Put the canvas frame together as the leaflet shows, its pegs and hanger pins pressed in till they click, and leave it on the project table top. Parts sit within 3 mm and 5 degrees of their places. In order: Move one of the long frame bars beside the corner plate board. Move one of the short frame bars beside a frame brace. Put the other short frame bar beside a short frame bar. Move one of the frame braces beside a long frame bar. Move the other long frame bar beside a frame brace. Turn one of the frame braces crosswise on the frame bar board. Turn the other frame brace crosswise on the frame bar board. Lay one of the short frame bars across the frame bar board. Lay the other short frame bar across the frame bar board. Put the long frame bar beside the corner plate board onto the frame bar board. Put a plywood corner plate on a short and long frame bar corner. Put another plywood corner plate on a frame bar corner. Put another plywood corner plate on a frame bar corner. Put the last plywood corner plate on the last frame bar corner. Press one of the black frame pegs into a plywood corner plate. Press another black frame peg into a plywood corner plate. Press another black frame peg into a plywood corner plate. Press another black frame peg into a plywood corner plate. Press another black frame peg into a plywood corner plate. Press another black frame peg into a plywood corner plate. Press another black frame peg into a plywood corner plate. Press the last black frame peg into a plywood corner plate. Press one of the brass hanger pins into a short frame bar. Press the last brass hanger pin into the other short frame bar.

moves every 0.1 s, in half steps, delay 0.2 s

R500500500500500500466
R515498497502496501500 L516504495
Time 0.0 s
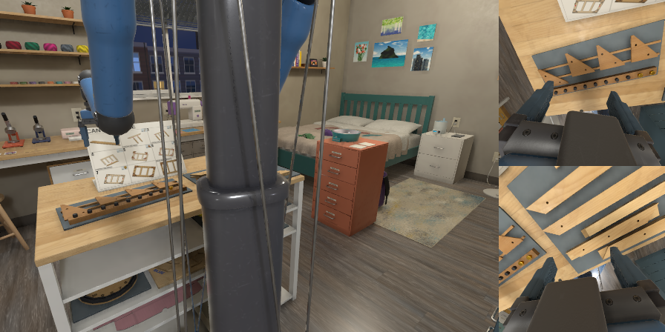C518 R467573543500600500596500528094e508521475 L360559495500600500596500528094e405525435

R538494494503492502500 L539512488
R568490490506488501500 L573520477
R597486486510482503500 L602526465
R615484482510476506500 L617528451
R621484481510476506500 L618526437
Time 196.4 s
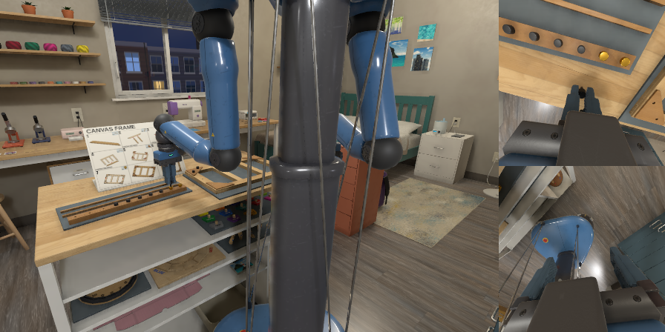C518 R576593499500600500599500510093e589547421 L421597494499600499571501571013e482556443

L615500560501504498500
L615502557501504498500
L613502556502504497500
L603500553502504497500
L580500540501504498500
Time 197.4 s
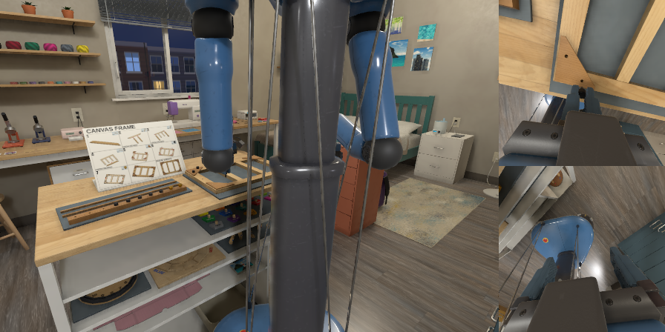C518 R576593499500600500599500510093e589547421 L474597520499600500576500566013e475556442

L499520497
L497540496
L499538497
L500526500
L500520500
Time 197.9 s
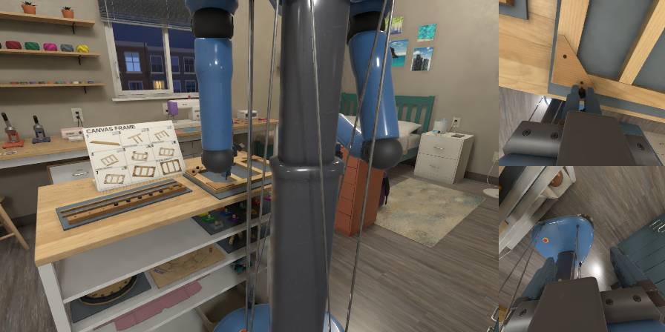C518 R576593499500600500599500510093e589547421 L474602520500600500576500566013e475556441

L500516500
L500516500
L500516500
hold
L500506500
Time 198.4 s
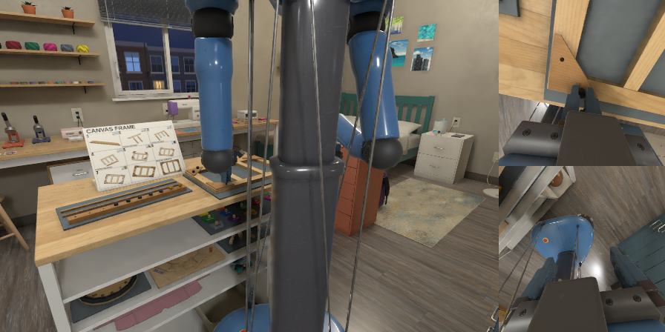C518 R576593499500600500599500510093e589547421 L474607520500600500576500566013e475556440

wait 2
L499514497
L499522497
L498528495
L499528493
L499528493
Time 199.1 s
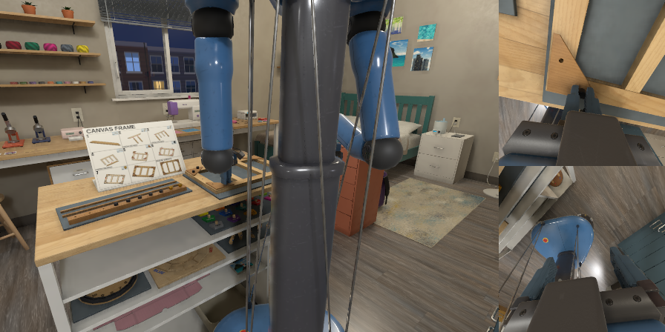C518 R576593499500600500599500510093e589547421 L474609520500600501576500566013e475556440

L499524493
L499510497
L498498499497500498510
L500496500
L500496500
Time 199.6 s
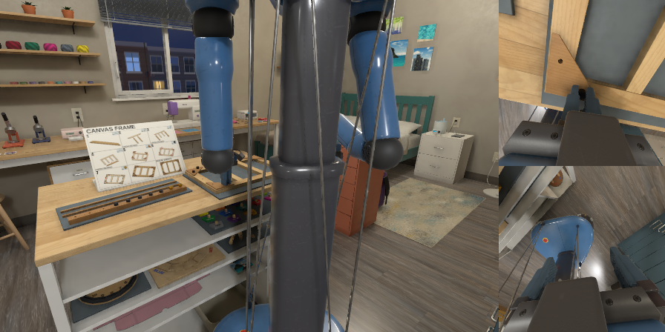C518 R576593499500600500599500510093e589547421 L474610520500600501576500566013e475556439

hold
L500496500
hold
hold
hold
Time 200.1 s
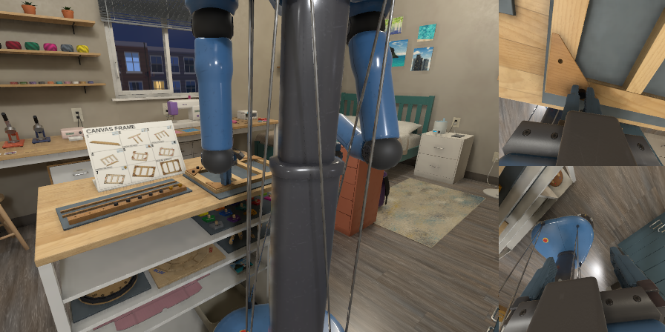C518 R576592499500600500599500510093e589547421 L474610519500600500575500566013e475556440

hold
hold
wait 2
L500478500
L493456496
L466458483
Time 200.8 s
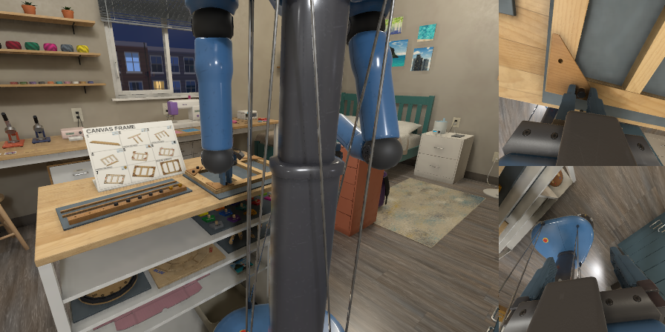C518 R576593499500600500599500510093e589547421 L474609520500600500575500566023e475556440

L433472467
L408486455
L391494448499500502500
L385498447
L387498448
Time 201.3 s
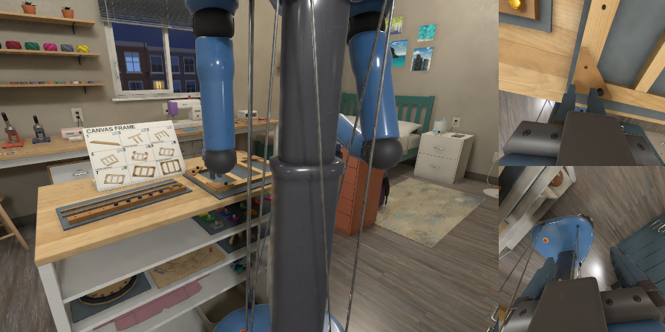C518 R576593499500600500599500510093e589547421 L461601514501600500575499566023e478556437

L388498446
L386498445
L386498445
L385498447
L385498447
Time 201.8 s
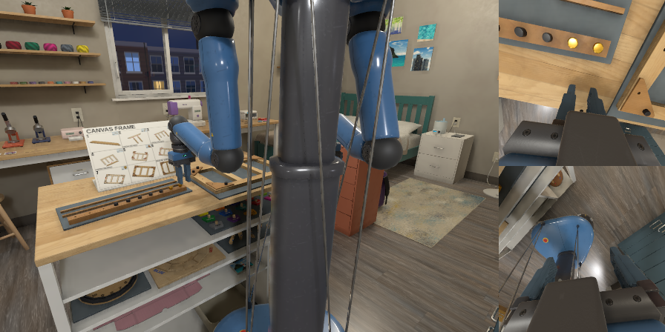C518 R576593499500600500599500510093e589547421 L430600499501600501576499566023e482556441

L385496447
L385496447
L386498445
L390498447
L397496451
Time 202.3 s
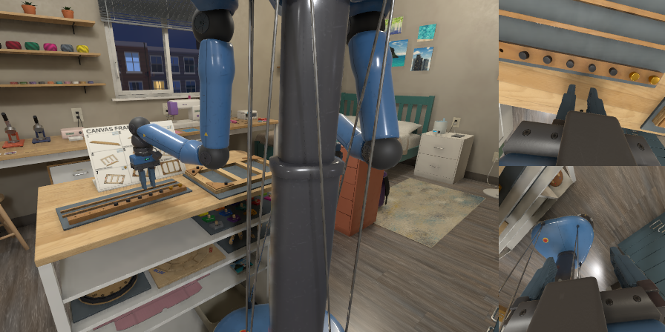C518 R576593499500600500599500510093e589547421 L398599485501600501576499566023e469556452

L419496464
L449498476
L475500488
hold
hold
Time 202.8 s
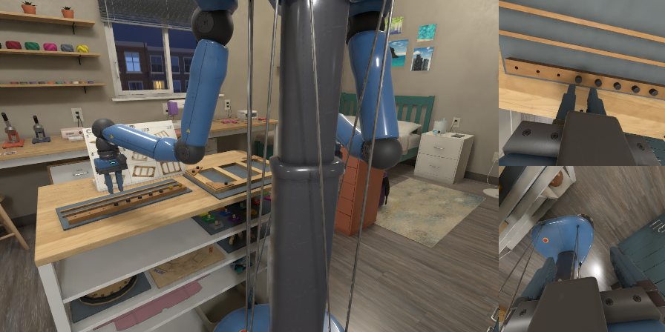C518 R575592499500600500599500510093e589547421 L375598474500600500576499565023e451553455

hold
hold
hold
L500516500
L500534500
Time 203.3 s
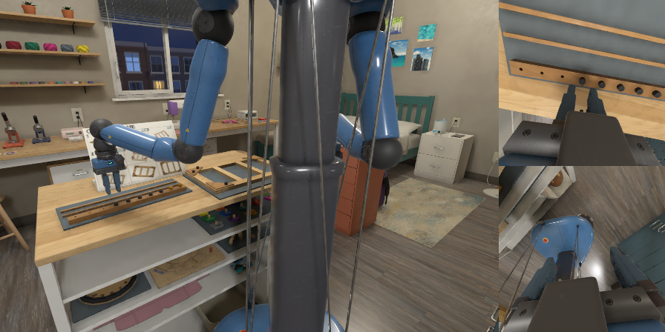C518 R576593499500600500599500510093e589547421 L374599474500600500576500566023e450553455

L500542500
L500542500
L500536500
L500528500
L500514500
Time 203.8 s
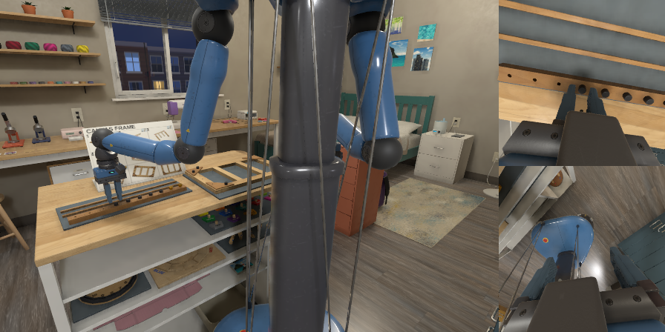C518 R576593499500600500599500510093e589547421 L374608474500600500576500566023e451553455

hold
L502500501
L502500501500500500477
hold
hold
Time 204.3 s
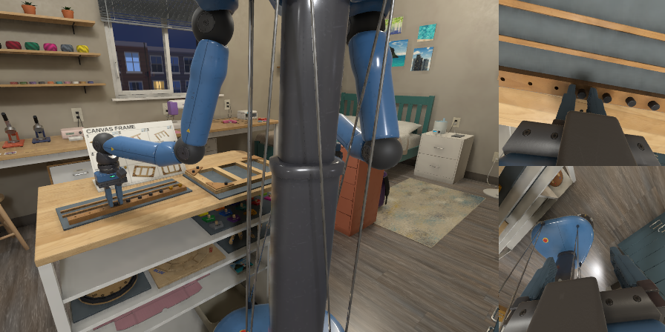C518 R576593499500600500599500510093e589547421 L374611474500600500576500566023e451553455

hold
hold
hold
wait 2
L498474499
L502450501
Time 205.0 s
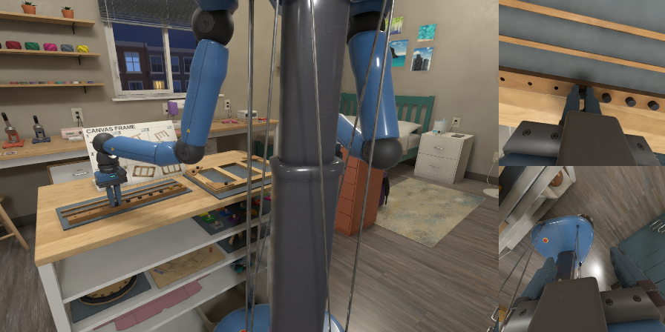C518 R576593499500600500599500510093e589547421 L374611474500600500576500566013e451553455

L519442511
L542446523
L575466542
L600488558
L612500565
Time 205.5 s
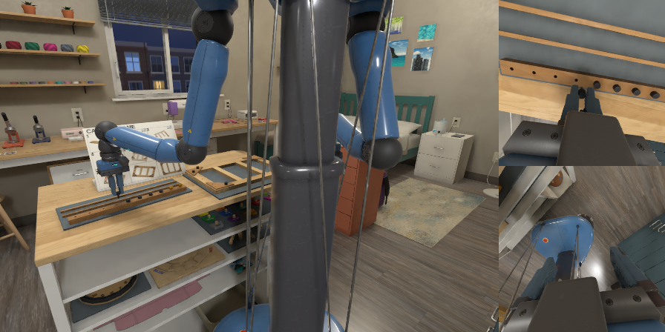C518 R575593499500600500599500510093e589547421 L378599476500600500575500566014e454554455

L616500567
L616500567
L614502566
L614502566
L615502569
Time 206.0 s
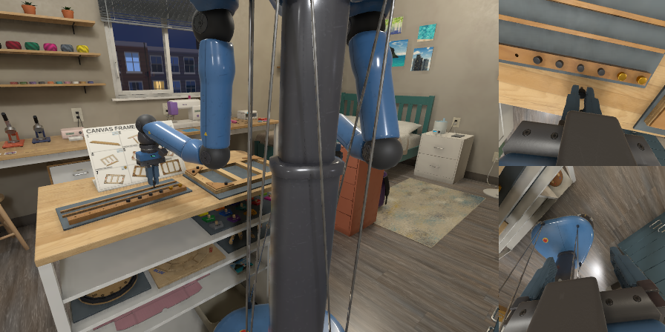C518 R576593499500600500599500510093e589547421 L408597494499600500576501565013e473557451

L615502569
L614500566
L612500565
L605500561
L583500549
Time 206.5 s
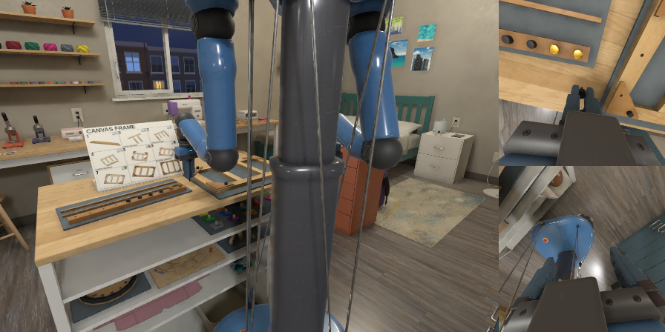C518 R576593499500600500599500510093e589547421 L439598511499600499576501565012e478556444

L555502533
L527502517
hold
hold
hold
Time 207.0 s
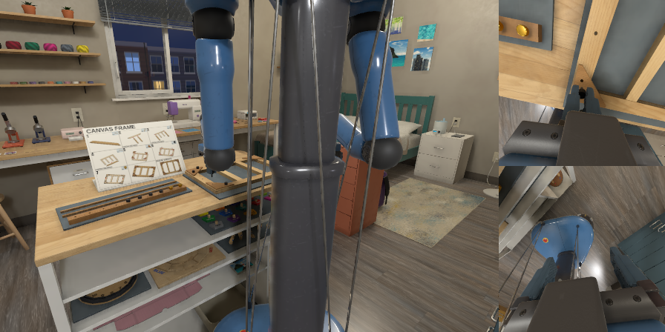C518 R576593499500600500599500510093e589547421 L458598522500600500576501565012e476557446

L499520497
L499540497
L498538499
L498526499
L500516500
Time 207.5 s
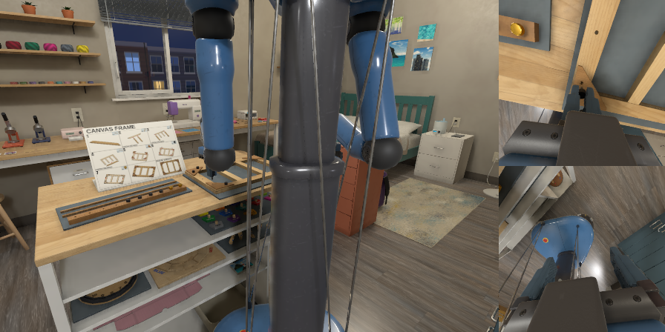C518 R576593499500600500599500510093e589547421 L458602522500600500576500566012e476557445

L501510503
hold
hold
L500504500
L500510500
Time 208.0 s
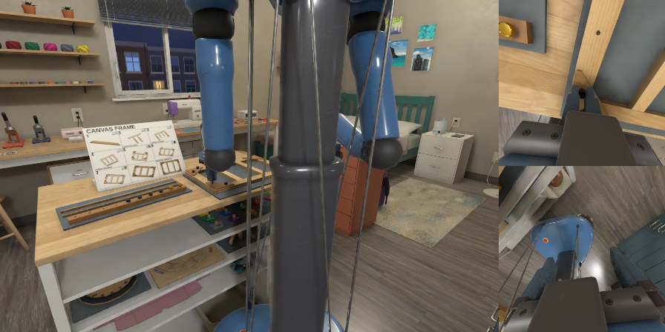C518 R576593499500600500599500510093e589547421 L458606522500600500576500566013e476556445

L500514500
L500514500
L500512500
hold
hold
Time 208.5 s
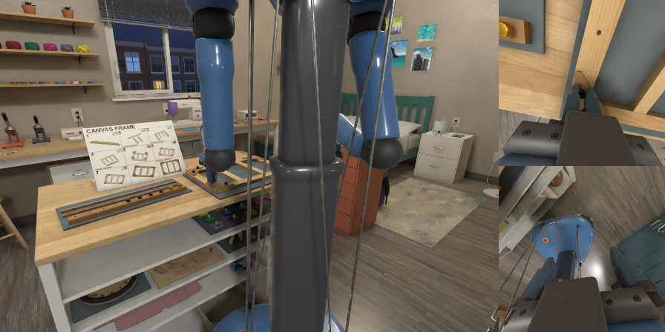C518 R576593499500600500599500510093e589547421 L458608522500600500576500566012e476556445

L501514498
L502524497
L501530494
L501532494
L501528494
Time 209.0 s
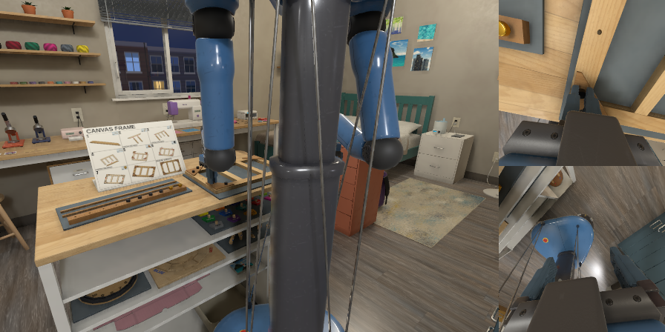C518 R576593499500600500599500510093e589547421 L458610522499600501576500566012e476556444

L501526494
L501512498
L500500500497500498511
L499496502
hold
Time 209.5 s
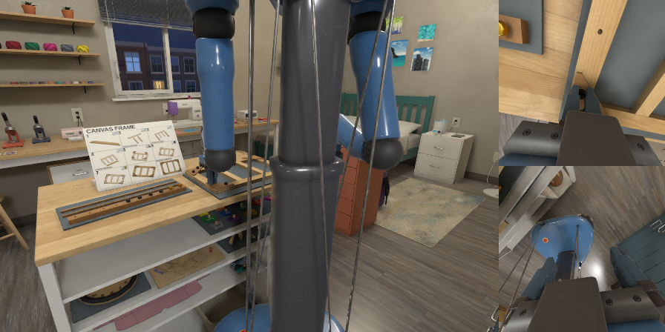C518 R576593499500600500599500510093e589547421 L458610522500600501576500566013e476556444

hold
hold
hold
hold
hold
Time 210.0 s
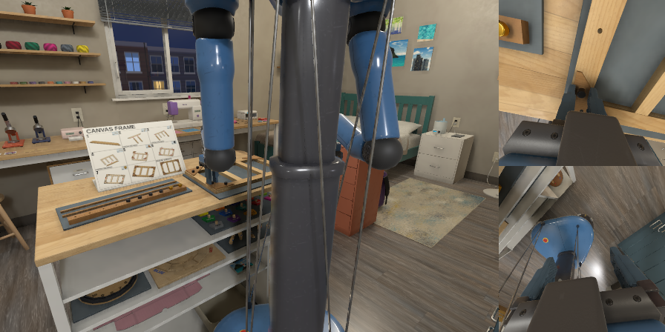C518 R576592499500600500599500510093e589547421 L458609522500600500576500566024e476557445

L500476500
L494454494
L463456479
L430472461
L406486447
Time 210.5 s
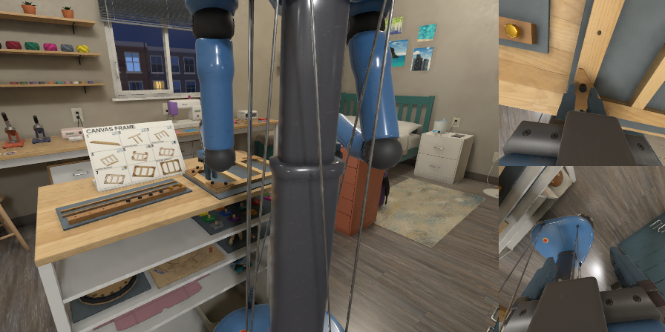C518 R576593499500600500599500510093e589547421 L457603521500600500576500565024e476556445

L392494439
L387496436
L386496438
L386496438
L385496436
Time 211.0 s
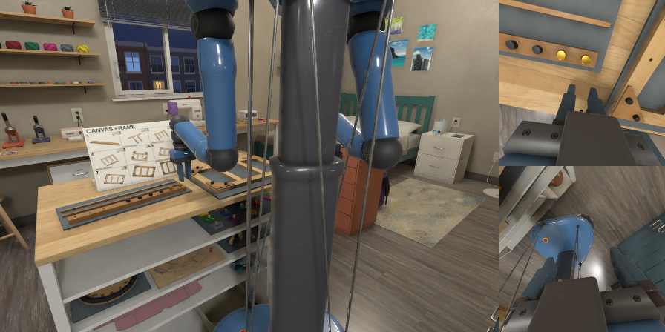C518 R575593499500600500599500510093e589547421 L432600508501600500575499566024e478556445

L385496436
L384496437
L387496439
L397496442
L420498455
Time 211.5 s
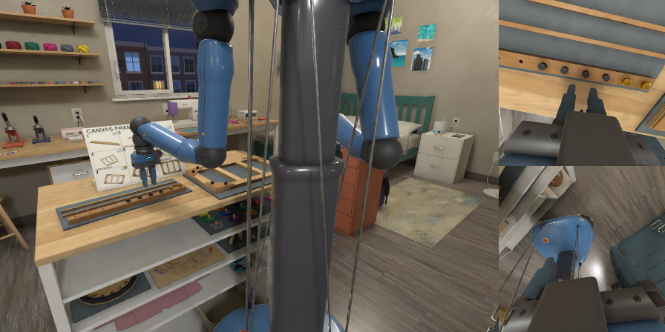C518 R576593499500600500599500510093e589547421 L398599490501600501575499566024e469556453

L445498471
L473498487
L493498496
hold
L500500500
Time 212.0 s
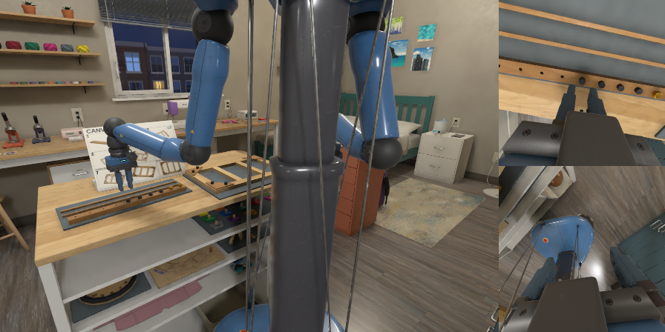C518 R575593499500600500599500510093e589547421 L382598481500600500575500566024e456554456

L500504500
L500518500
L500534500
L500540500
L500542500
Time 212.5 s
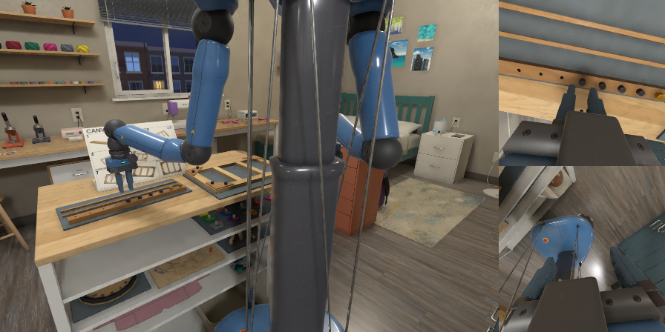C518 R575593499500600500599500510093e589547421 L382601481500600500575500566024e456554456

L500536500
L500528500
L500514500
L502504501
hold
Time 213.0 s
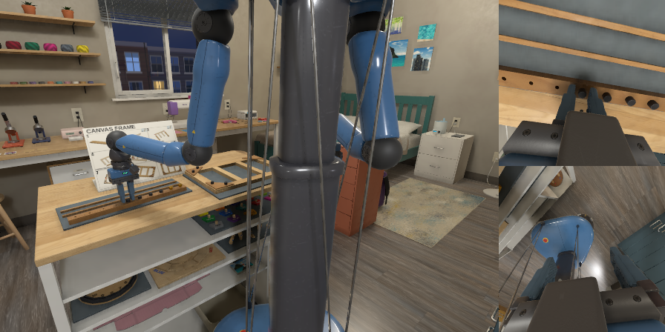C518 R575593499500600500599500510093e589547421 L382611481500600500575500566024e457555455

L500500500500502500476
hold
hold
hold
hold
hold
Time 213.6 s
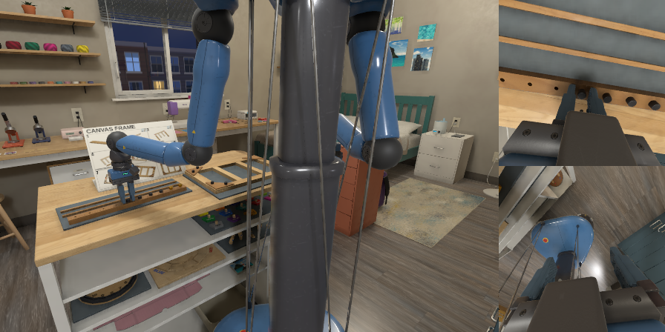C518 R576593499500600500599500510093e589547421 L382611481500600500576500565024e457555455

hold
hold
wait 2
L500472500
L500446500
L500440500
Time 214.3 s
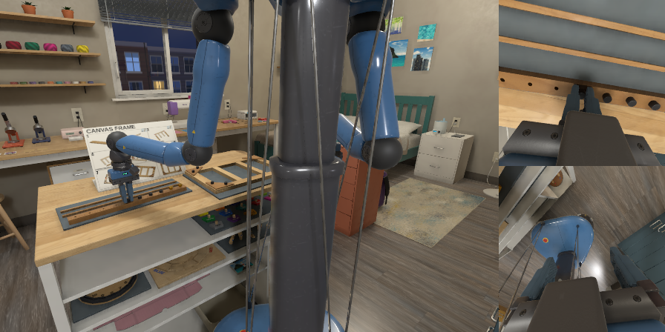C518 R576593499500600500599500510093e589547421 L382611481500600500576500565012e457555455

L500448500
L500470500
L500490500
hold
hold
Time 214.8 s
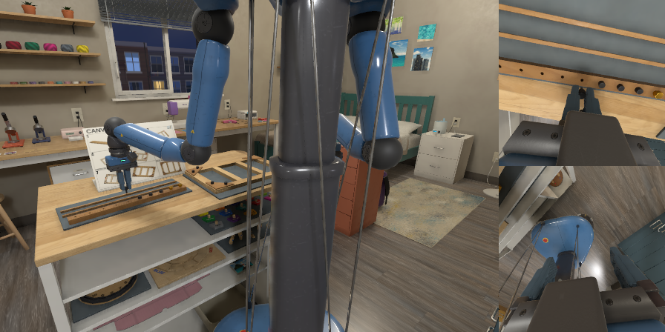C518 R576593499500600500599500510093e589547421 L382598481500600500576500565012e456554456

hold
B503495500
B509485500
B515474500
B521464500
B525456500
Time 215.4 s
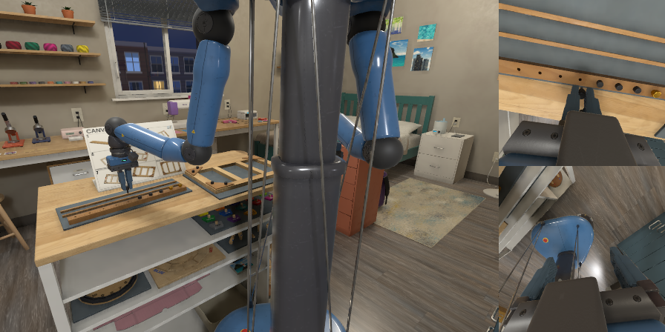C518 R577592500501600500599499510093e592547423 L383599482501600500576499565012e459554458

B529450501
B531447501
B532446500
B530447500
B529450500
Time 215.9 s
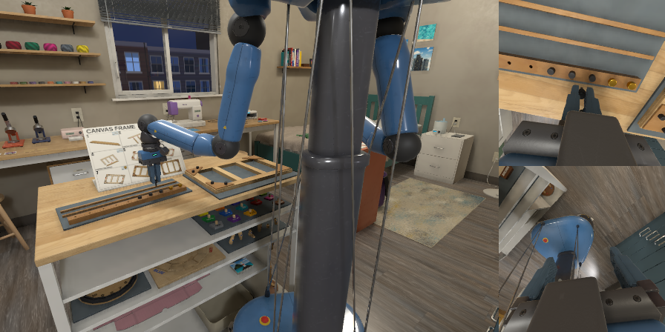C518 R598593515500600500599500510093e615547440 L405598497500600500576500565012e482554474

B526455500
B522461500
B517470501
B512480500
B506491500
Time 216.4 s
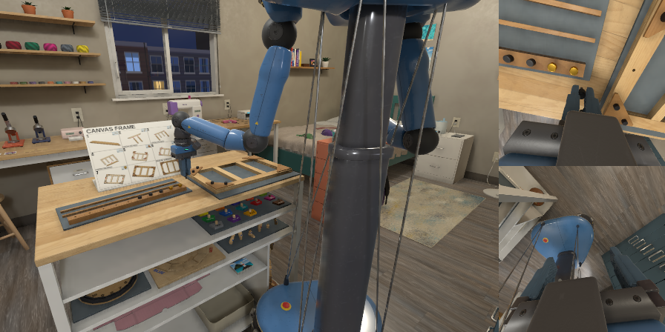C518 R626593536500600500599500510093e639547458 L433598518500600500576500565012e506554492

hold
hold
hold
hold
hold
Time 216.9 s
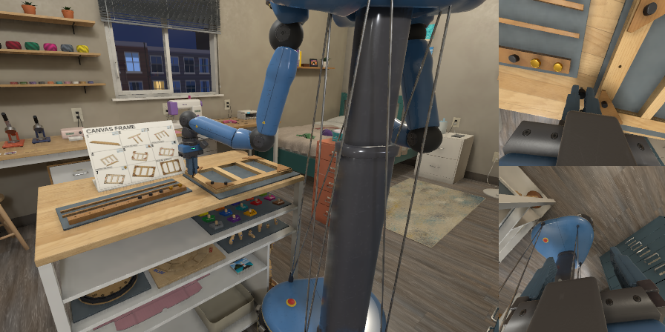C518 R630593539500600500599500510093e644547462 L437598521500600500576500565012e511554496

L503498502
hold
hold
hold
L512500520
